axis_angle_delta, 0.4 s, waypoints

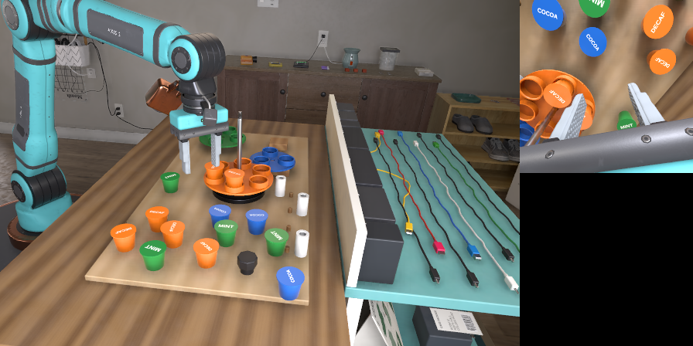R 696 -407 138, 0 0 -100, -81 -59 0, 59. Camera 820 -1137 492, 0 89 -45, 100 2 4

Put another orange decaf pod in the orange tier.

position: -7.8 -5.8 -3.3; rotation: -0.01 0.00 -1.00 10.6
